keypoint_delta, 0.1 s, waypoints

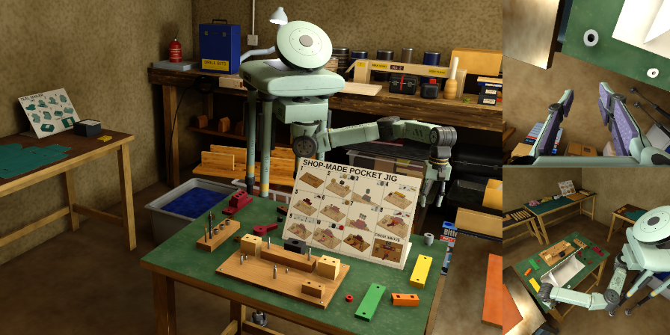R 668 726 1563, -1 100 1, -99 -1 16, 43. Base. Camera 1691, 1 36 93, 100 -2 0

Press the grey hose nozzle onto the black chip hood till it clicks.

R479530410502499517502501483 B500500500
